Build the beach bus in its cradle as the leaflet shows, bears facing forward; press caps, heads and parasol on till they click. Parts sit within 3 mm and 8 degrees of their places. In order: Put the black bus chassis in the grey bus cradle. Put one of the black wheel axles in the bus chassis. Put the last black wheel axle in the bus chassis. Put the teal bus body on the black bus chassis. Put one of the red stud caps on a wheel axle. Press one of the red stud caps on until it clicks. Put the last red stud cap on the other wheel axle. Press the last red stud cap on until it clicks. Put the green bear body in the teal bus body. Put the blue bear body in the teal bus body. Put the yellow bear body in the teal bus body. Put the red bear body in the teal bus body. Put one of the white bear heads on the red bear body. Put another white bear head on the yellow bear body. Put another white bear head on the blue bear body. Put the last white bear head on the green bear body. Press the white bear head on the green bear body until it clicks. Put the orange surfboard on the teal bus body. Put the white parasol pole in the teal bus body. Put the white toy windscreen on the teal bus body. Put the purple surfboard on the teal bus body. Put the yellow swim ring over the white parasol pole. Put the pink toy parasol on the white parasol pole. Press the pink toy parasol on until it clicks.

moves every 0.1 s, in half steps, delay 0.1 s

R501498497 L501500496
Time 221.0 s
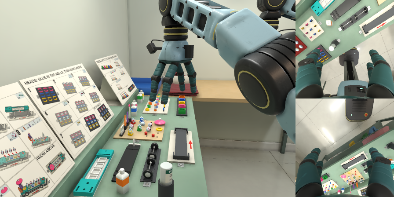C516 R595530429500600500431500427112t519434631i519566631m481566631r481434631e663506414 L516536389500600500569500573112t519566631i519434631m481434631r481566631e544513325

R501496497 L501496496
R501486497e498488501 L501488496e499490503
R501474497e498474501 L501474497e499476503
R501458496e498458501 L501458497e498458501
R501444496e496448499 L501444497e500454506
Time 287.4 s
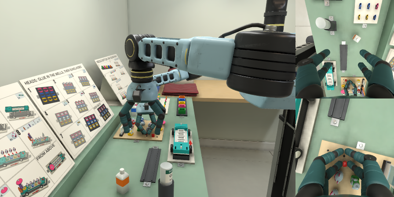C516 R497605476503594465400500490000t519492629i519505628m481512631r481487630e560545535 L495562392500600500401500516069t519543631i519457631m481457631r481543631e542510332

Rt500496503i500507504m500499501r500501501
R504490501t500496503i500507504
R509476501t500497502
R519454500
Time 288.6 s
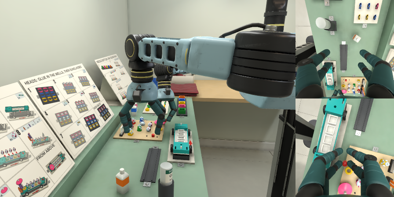C516 R524588474502594466401499490007t519489631i519512631m481513632r481487632e574540551 L495562392500600500401500516069t519543631i519457631m481457631r481543631e542510332

R589516494m500495498r500505498
R558518496
R531512497r500506498
Rm500494498
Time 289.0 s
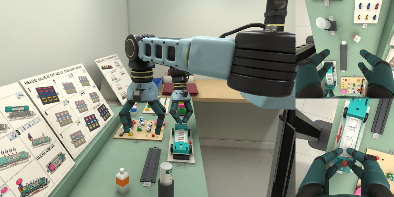C516 R538591473503594466401499489007t519489631i519512631m481513632r481487632e580541554 L495562392500600500401500516069t519543631i519457631m481457631r481543631e542510332

hold
Rm500494498
Rm500494497r500506497
R503498503m500493497r500507497
R501500515503500501500
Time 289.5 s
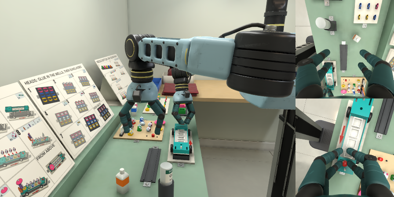C516 R539591473504594466401500489007t519489631i519512631m481513631r481487631e580541554 L495562392500600500401500516069t519543631i519457631m481457631r481543631e542510332

R499500528506500500500
R497502533506500500500
R498504530506500500500
R499506520m500492497r500508497
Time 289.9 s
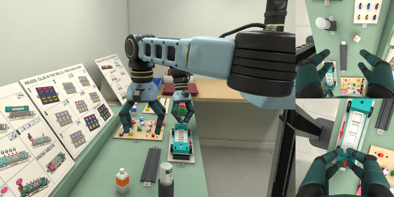C516 R538592477504595469401500489007t519489631i519512631m481513631r481487631e582539556 L495562392500600500401500516069t519543631i519457631m481457631r481543631e542510332

R501508510
R501510504
R503510501
R502510499
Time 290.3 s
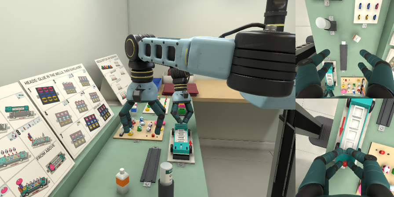C516 R538593479504595470401500489007t519489631i519512631m481513631r481487631e583539556 L495562392500600500401500516069t519543631i519457631m481457631r481543631e542510332

R502508499
R502506499m500491497r500509497
hold
hold
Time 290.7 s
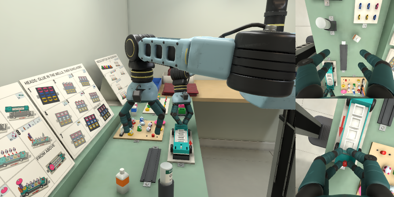C516 R538594479504595470401500489007t519489631i519512631m481513631r481487631e583540556 L495562392500600500401500516069t519543631i519457631m481457631r481543631e542510332

hold
Rt500494500i500506500m500496498r500504498
Rm500498498r500502498
Rm500499498r500501498
Rm500499498r500501498
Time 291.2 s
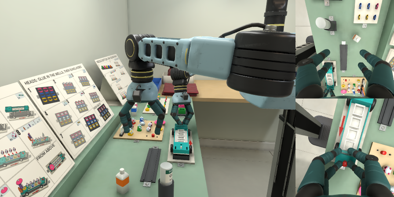C516 R538594479504595470401500489017t519484631i519516631m481514631r481487631e583540556 L495562392500600500401500516069t519543631i519457631m481457631r481543631e542510332

Rm500500498r500500498
Rm500500499r500500499
Rm500501500r500499500
Rm500501500r500499500
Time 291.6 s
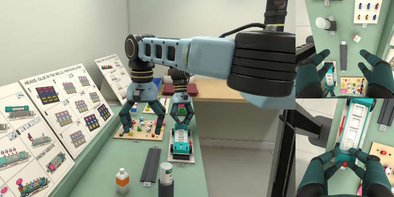C516 R538594479504595470401500489019t519483631i519518631m481515629r481486629e583540556 L495562392500600500401500516069t519543631i519457631m481457631r481543631e542510332

Rm500502501r500498501
Rm500503502r500497502
hold
hold
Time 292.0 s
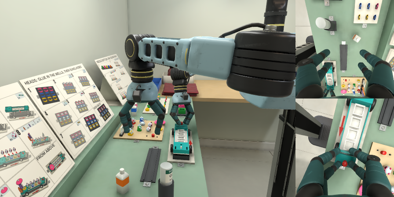C516 R538594479504595470401500489019t519483631i519518631m481518631r481483631e583540556 L495562392500600500401500516069t519543631i519457631m481457631r481543631e542510332

R503490501
R503482501
R503478501
R503480501
hold
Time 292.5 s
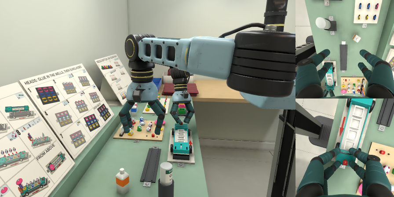C516 R538592479504595470401500489019t519483631i519518631m481518631r481482631e583539556 L495562392500600500401500516069t519543631i519457631m481457631r481543631e542510332

hold
hold
R503498501t500506500i500494500m500494500r500506500
hold
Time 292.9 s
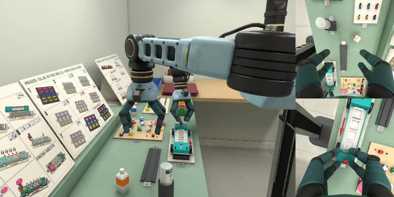C516 R538591479504595470401500489016t519484632i519517631m481517631r481483631e583539556 L495562392500600500401500516069t519543631i519457631m481457631r481543631e542510332

Rt500506500i500494500m500494500r500506500
Rt500506500i500494500m500494500r500506500
Rt500506500i500494500m500494500r500506500
Rt500506500i500494500m500494500r500506500
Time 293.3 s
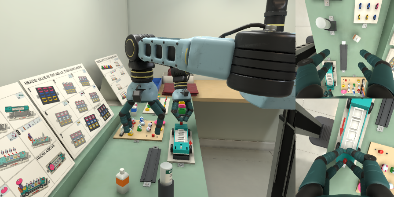C516 R538591479504595470401500489000t519493632i519508631m481508632r481492631e583539556 L495562392500600500401500516069t519543631i519457631m481457631r481543631e542510332

Rt500502499i500498499m500497499r500503499
R502502499t500510495i500486493m500486493r500514493
R502506499t500514493i500480490m500481490r500519490
R502508499t500515492i500478488m500478488r500522488
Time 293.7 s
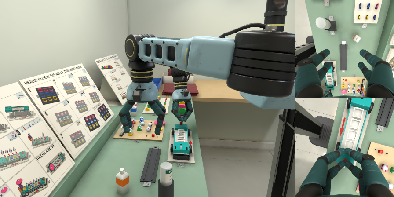C516 R538591479504595470401500489000t519496631i519506631m481506631r481495631e583539556 L495562392500600500401500516069t519543631i519457631m481457631r481543631e542510332

R502508499t500508497i500488495m500489495r500511495
R502508499t500502499i500495498m500497498r500503498
R502510499i500496498r500503498
R502512499
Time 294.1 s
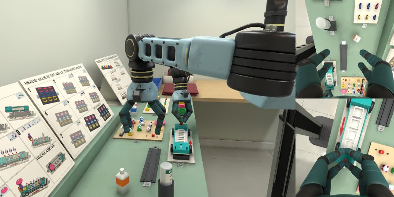C516 R538592479503595470401500489000t519495631i519507631m481506630r481494631e583539556 L495562392500600500401500516069t519543631i519457631m481457631r481543631e542510332

R502512499t500502499
R504512499m500496499
R504512499
R502512499i500496498
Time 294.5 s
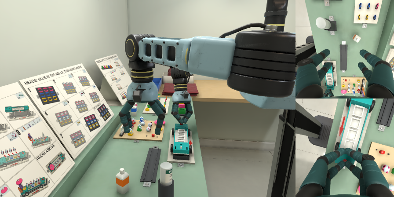C516 R538593479503595471401500489000t519494631i519507631m481507630r481494630e583539556 L495562392500600500401500516069t519543631i519457631m481457631r481543631e542510332

hold
hold
R503500501
R503490501
R500480500497504499500
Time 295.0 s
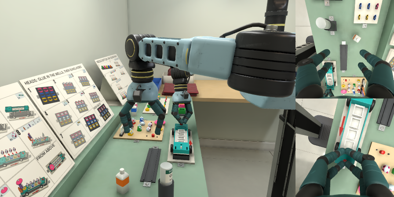C516 R538593479504596471401500489000t519494631i519507631m481507630r481493630e583539556 L495562392500600500401500516069t519543631i519457631m481457631r481543631e542510332

R496472499498508501500
R482468496498518501500
R468474494500528500500t500502499
R459482493500538500500t500497499i500501499m500500499r500500499
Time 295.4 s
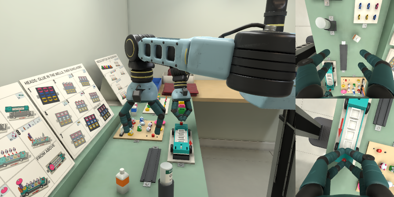C516 R536589479502595470400500495000t519494631i519507631m481506630r481494630e581538556 L495562393500600500401500516069t519543631i519457631m481457631r481543631e542510332

R457490492498544501500t500489500i500509500m500508500r500492500
R457494492498548501500t500485501i500514501m500513501r500487501
R454498491498548501500t500488501i500512501m500512501r500488501
R452498490498548501500t500494500i500507500
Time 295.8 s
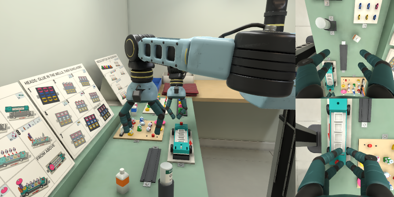C516 R529587477494595470402501520018t519482631i519517631m481515631r481485631e578539554 L495562392500600500401500516069t519543631i519457631m481457631r481543631e542510332

R447498489499548503500
R445500490499550503500t500501500m500501500r500499500
R447500489499550503500t500501500i500499500
R450504490499550503500i500499500
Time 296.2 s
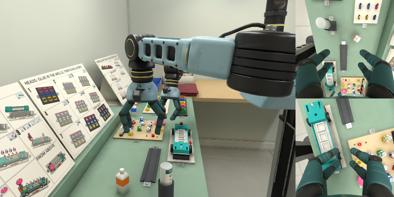C516 R518587475485595472414501550025t519480631i519521631m481520631r481480631e574541550 L495562392500600500401500516069t519543631i519457631m481457631r481543631e542510332

R452508490499548503500
R454514491499548503500t500501500i500499500
R456518490499548503500
R459524491499550503500
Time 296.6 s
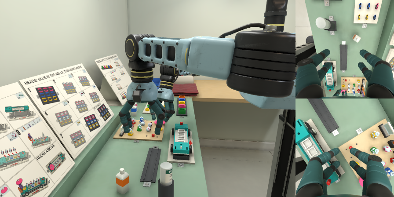C516 R510589474478595476429501570023t519480631i519520631m481520631r481480631e570543546 L495562392500600500401500516069t519543631i519457631m481457631r481543631e542510332

R461530493499548504500
R468534492499546504500
R472534493499542504500
R480530497501536502500
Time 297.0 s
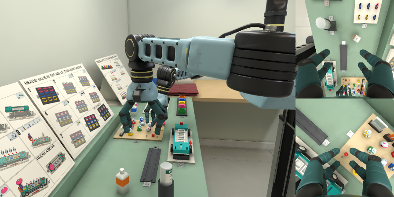C516 R503594473471594483451501587022t519481631i519519631m481520631r481480631e567546542 L495562392500600500401500516069t519543631i519457631m481457631r481543631e542510332

R486526497501526502500
R495516498501516502500
hold
hold
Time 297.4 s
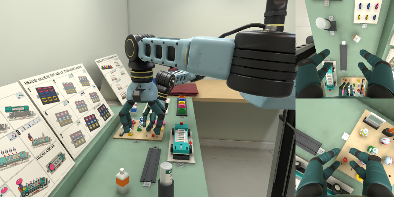C516 R501598472468594488464500593022t519481631i519519631m481520631r481480631e566548539 L495562392500600500401500516069t519543631i519457631m481457631r481543631e542510332

hold
hold
R501514504
R499528504
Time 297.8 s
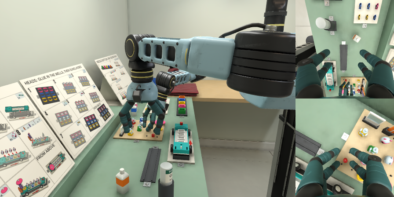C516 R501598472468594488464500593022t519481631i519519631m481520631r481480631e566549539 L495562392500600500401500516069t519543631i519457631m481457631r481543631e542510332

R501538504
R503536501
R503526501
hold
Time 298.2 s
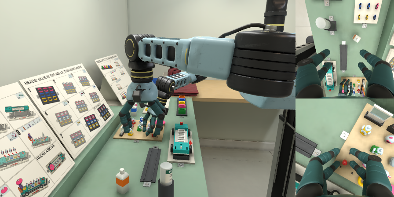C516 R501604473468594488464500593022t519481631i519519631m481520631r481480631e567550539 L495562392500600500401500516069t519543631i519457631m481457631r481543631e542510332

hold
Rt500505500i500495500m500495500r500505500
hold
Rt500505500i500495500m500495500r500505500
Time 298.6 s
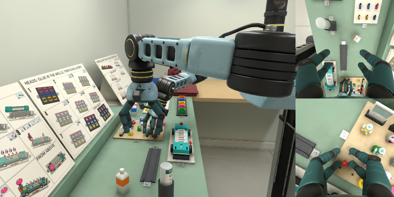C516 R501605473468594488464500593016t519484631i519516631m481517631r481483631e567551539 L495562392500600500401500516069t519543631i519457631m481457631r481543631e542510332

Rt500504500i500496500m500495500r500505500
Rt500504498i500495498m500494498r500505498
Rt500507497i500490496m500489496r500510496
Rt500509496i500486494m500485493r500514493
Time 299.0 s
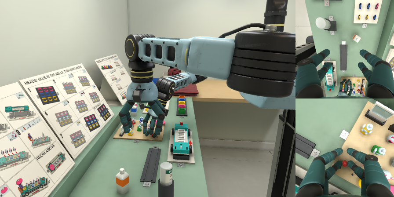C516 R501605473468594488464500593004t519490630i519510629m481513631r481487631e567551539 L495562392500600500401500516069t519543631i519457631m481457631r481543631e542510332

Rr500514494
Rr500514494
Rt500498501i500502501m500495498r500505498
Rt500497502i500504502m500497499r500503500
Rr500503499
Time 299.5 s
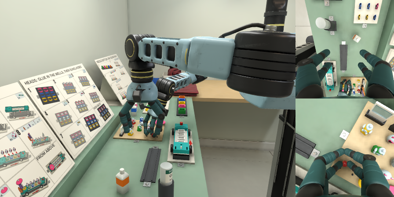C516 R501605473468594488464500593000t519492629i519506628m481513631r481487630e567551539 L495562392500600500401500516069t519543631i519457631m481457631r481543631e542510332

Rt500500499i500501500m500494498r500506498
Rt500498501i500504502m500499500r500502500
R502494499
R503480497m500498501
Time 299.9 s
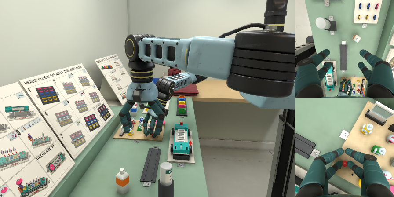C516 R501605473468594488464500593004t519490630i519510630m481514631r481486631e567551539 L495562392500600500401500516069t519543631i519457631m481457631r481543631e542510332

R507462489m500497500r500503500
R513442476
R519430457m500496499r500504500
R529428432r500504499
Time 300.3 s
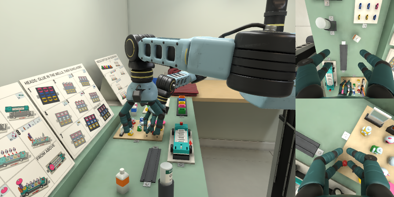C516 R502598470468594488464500593007t519488631i519512631m481514632r481486632e565549538 L495562392500600500401500516069t519543631i519457631m481457631r481543631e542510332

R536436411m500496499
R544456391
R549476381m500495498r500505498
R551492376
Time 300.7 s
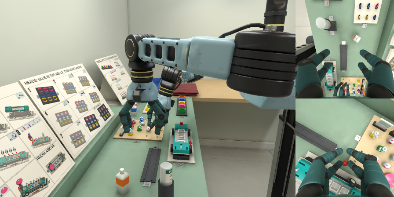C516 R507589455468594488464500593007t519488631i519512631m481514632r481487632e557548528 L495562392500600500401500516069t519543631i519457631m481457631r481543631e542510332

R552498377
R550502384m500494498r500505498
R544506397
R535514420
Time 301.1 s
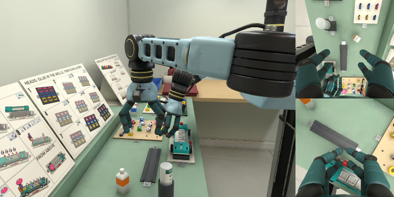C516 R515589434468594489465499593007t519488631i519512631m481513632r481487632e552550512 L495562392500600500401500516069t519543631i519457631m481457631r481543631e542510332

R525516446
R515512471m500493497r500506497
hold
hold
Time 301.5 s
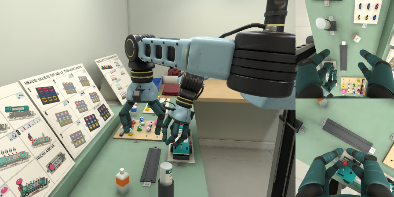C516 R519591425468594488465499593007t519488631i519512631m481513631r481487631e551551506 L495562392500600500401500516069t519543631i519457631m481457631r481543631e542510332

hold
R515500507499500496500m500493497r500507497
R528502513501500491500
R534502513503500490500
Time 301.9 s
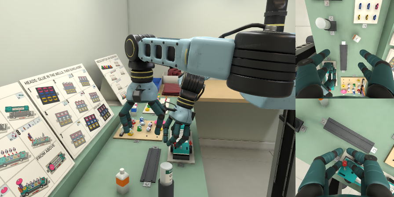C516 R521591426470595488464501593007t519488631i519512631m481513631r481487631e552551507 L495562392500600500401500516069t519543631i519457631m481457631r481543631e542510332

R529504511503500490500r500508498
R520506508m500492498
R510508505
R505510502
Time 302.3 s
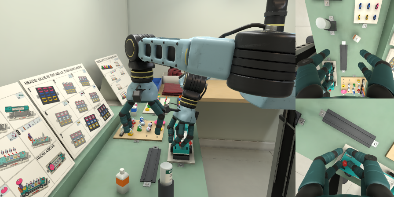C516 R525593427474596489464501593007t519488631i519512631m481513632r481487632e552552507 L495562392500600500401500516069t519543631i519457631m481457631r481543631e542510332

R503510501m500492497r500509497
R503510501
R503508501
Rm500491496
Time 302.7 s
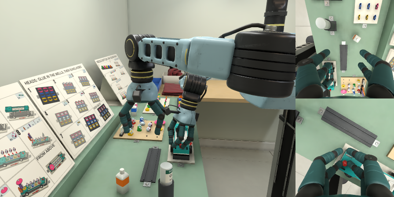C516 R525594427474596489465501593007t519488631i519512631m481513632r481487632e553553507 L495562392500600500401500516069t519543631i519457631m481457631r481543631e542510332

hold
Rr500509496
R501500502r500510496
hold
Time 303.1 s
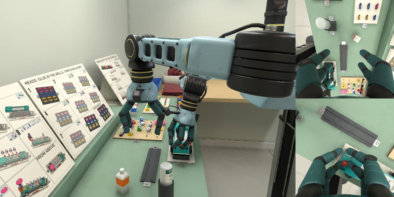C516 R525594427474596489465501593007t519488631i519512631m481513631r481487631e553553508 L495562392500600500401500516069t519543631i519457631m481457631r481543631e542510332

hold
hold
Rm500490496
R501500504r500510496
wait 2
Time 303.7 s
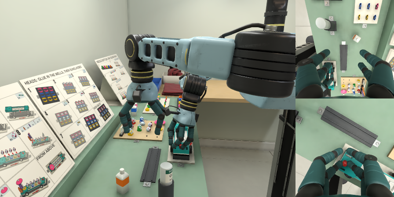C516 R525595427474596489465501593007t519488631i519512631m481513631r481487631e553553508 L495562392500600500401500516069t519543631i519457631m481457631r481543631e542510332

Rr500511496
R503500501m500490496
hold
hold
Rt500494500i500506500m500496497r500505496
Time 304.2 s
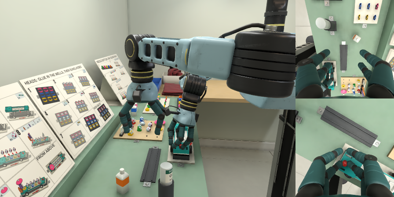C516 R525595427474596489465501594007t519488631i519512631m481513631r481487631e553553508 L495562392500600500401500516069t519543631i519457631m481457631r481543631e542510332

Rm500497497r500504496
Rm500498497r500503496
Rm500498498r500502498
Rm500499498r500501498
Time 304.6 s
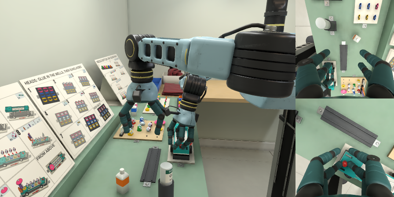C516 R525595427474596489465501594019t519483631i519517631m481514629r481486629e553553508 L495562392500600500401500516069t519543631i519457631m481457631r481543631e542510332

Rm500500499r500501499
Rr500501500
Rm500501501r500500501
Rm500501501r500499501
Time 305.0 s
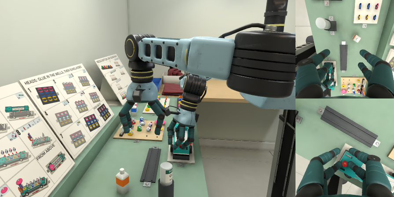C516 R525595427474596489465501594019t519482631i519518631m481515629r481486629e553553508 L495562392500600500401500516069t519543631i519457631m481457631r481543631e542510332

Rm500502501r500498501
Rm500502501r500498501
Rm500502501r500497501
Rm500502501r500498501
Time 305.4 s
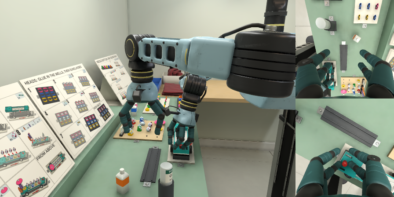C516 R525595427474596489465501593019t519482631i519518631m481518631r481482631e553553508 L495562392500600500401500516069t519543631i519457631m481457631r481543631e542510332

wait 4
R503492501
R503484501
R503478501
R501478502
R501484502
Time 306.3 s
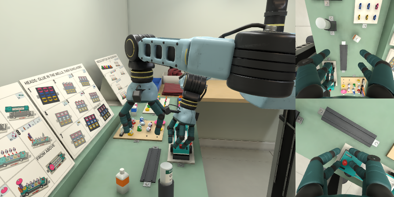C516 R525592427474596489465501593019t519482631i519518631m481518631r481482631e552552508 L495562392500600500401500516069t519543631i519457631m481457631r481543631e542510332

hold
hold
Rt500505500i500495500m500496500r500505500
hold
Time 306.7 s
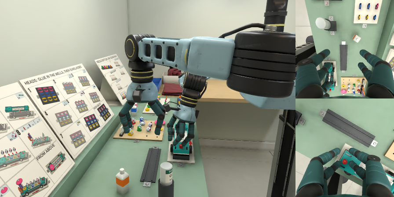C516 R525591427474596489465501593019t519483631i519518631m481518631r481483631e552551508 L495562392500600500401500516069t519543631i519457631m481457631r481543631e542510332

Rt500505500i500495500m500495500
Rt500505500i500495500m500496500r500505500
Rt500505500i500495500m500496500r500505500
Rt500505500i500495500m500496500
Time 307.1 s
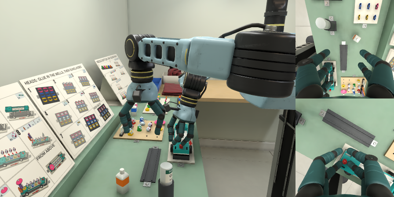C516 R525591427474596489465501593005t519490631i519511631m481512631r481489631e552551508 L495562392500600500401500516069t519543631i519457631m481457631r481543631e542510332

Rt500505500i500495500m500495500r500505500
Rt500504500i500495500r500505500
R503500501m500495500
R503502501t500503499i500495498m500497499r500503499
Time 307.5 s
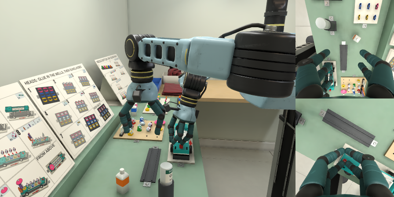C516 R525591427474596489465501593000t519494632i519507632m481508631r481494631e552551508 L495562392500600500401500516069t519543631i519457631m481457631r481543631e542510332

R503506501t500505498i500493497m500494498r500505498
R503508501i500493497
R503508501t500505498i500493497
R501508502t500505498
